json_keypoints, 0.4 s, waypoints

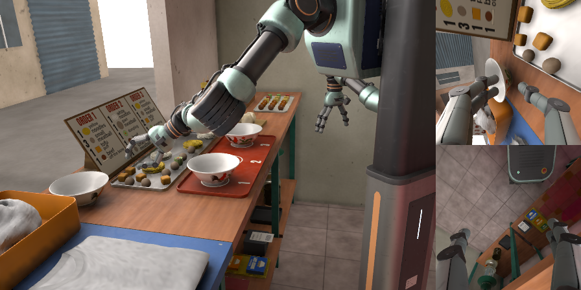R 389 -223 917, 0 0 -100, 0 100 0, 126, tips 0 -75 146, 12 74 147, -12 74 147. L 408 596 953, 39 70 -59, -34 -49 -81, 32, tips 0 25 145, 12 -24 147, -12 -24 147. Base. Camera -708 861 1380, 84 -42 -33, -47 -88 -5
{"right": {"points": [388.9, -222.5, 1037.5, 388.7, -295.6, 917.5, 388.7, -149.5, 917.4], "thumb": [0.0, -74.9, 145.6], "index": [11.5, 73.6, 146.7], "middle": [-11.5, 73.6, 146.7]}, "left": {"points": [360.3, 511.8, 1024.0, 398.9, 583.9, 932.4, 416.3, 609.0, 974.1], "thumb": [0.0, 25.0, 145.5], "index": [11.5, -23.9, 147.1], "middle": [-11.5, -23.7, 146.6]}, "base": [0.0, 0.0, 0.000]}

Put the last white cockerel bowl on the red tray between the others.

{"right": {"points": [388.8, -222.6, 1037.5, 388.7, -295.6, 917.4, 388.7, -149.5, 917.5]}, "left": {"points": [352.7, 576.3, 997.6, 389.0, 659.8, 915.2, 399.5, 683.4, 960.0], "thumb": [0.0, 24.6, 145.4], "index": [11.5, -23.5, 147.0], "middle": [-11.5, -23.3, 146.6]}, "base": [0.0, -0.1, 0.000]}
